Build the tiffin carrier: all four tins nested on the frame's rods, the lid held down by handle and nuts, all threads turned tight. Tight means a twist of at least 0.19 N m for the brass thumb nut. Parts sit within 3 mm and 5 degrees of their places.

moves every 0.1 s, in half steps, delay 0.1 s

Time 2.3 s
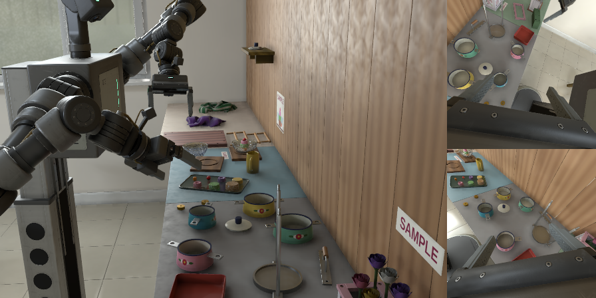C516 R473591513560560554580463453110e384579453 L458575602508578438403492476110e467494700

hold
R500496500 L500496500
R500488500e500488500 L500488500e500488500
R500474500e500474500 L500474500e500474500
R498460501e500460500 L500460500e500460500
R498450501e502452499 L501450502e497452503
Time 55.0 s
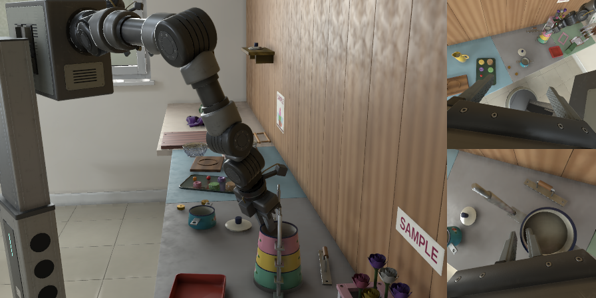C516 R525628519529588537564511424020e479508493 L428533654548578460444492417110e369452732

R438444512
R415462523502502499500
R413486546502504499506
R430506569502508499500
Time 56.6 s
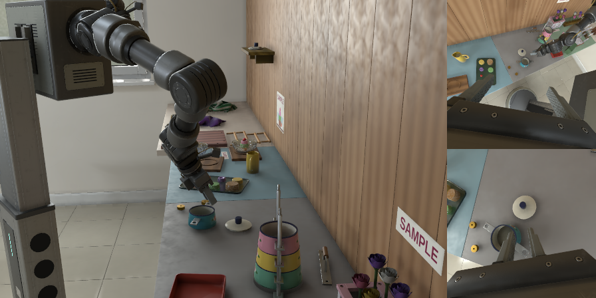C516 R486638581539587531545511411026e485543507 L428533654548578460444492417110e369452732

R464530591499510498500
R468526580499510498500
R474520567500508500500
R478516555502506499500
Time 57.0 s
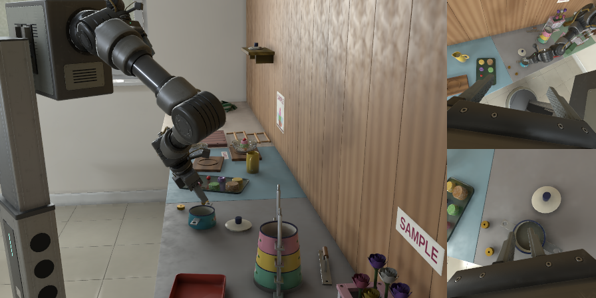C516 R480643597542587528539511409026e483561519 L428533654548578460444492417110e369452732

R484512538502504499500
R492506518
hold
hold
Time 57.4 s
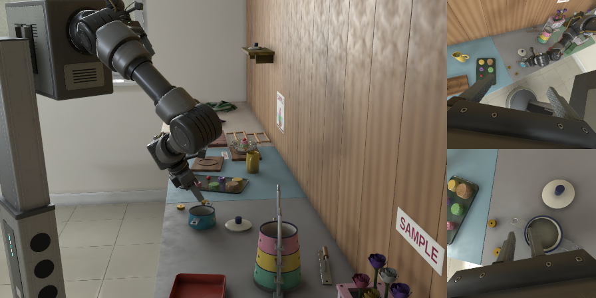C516 R478645602542586528538511408026e482567524 L428533654548578460444492417110e369452732

hold
R500500500
R500502500
R500514500
R500526500
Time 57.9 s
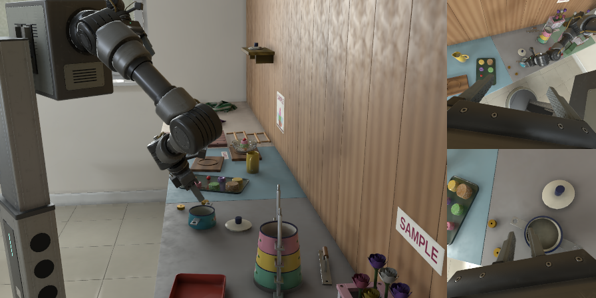C516 R478646602542586528538511408026e482567524 L428533654548578460444492417110e369452732

R500534500
R499534498
R500534500
R498532501
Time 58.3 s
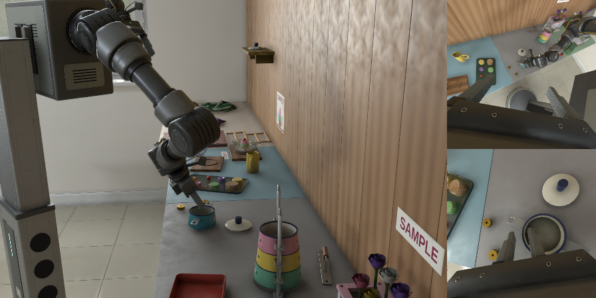C516 R478652602542586528538511408026e480569525 L428533654548578460444492417110e369452732

R500530500
R499528498
R500518500
hold
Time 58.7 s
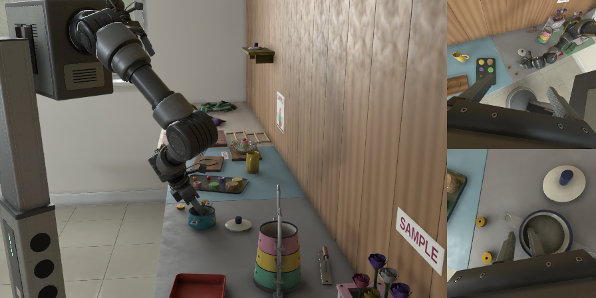C516 R478658602542586528538511408026e479572526 L428533654548578460444492417110e369452732

hold
R500500500499500498474
hold
hold
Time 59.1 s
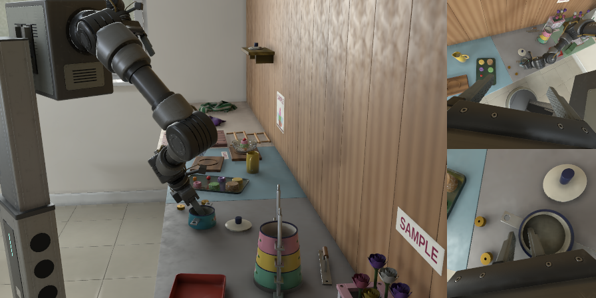C516 R478658602543586528538511408015e479572526 L428533654548578460444492417110e369452732

hold
hold
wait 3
R499476498
R502452495
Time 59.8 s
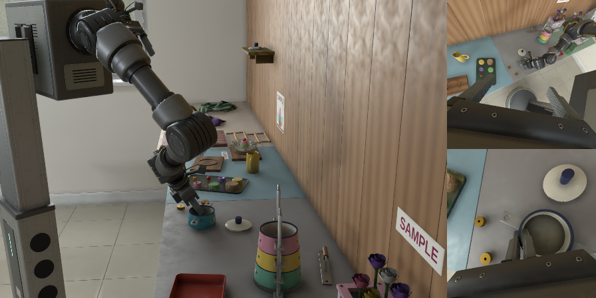C516 R478658602543586528538511408007e479572526 L428533654548578460444492417110e369452732

R512430481
R523424464500498500500
R533420447500496500500
R538420437500496500500
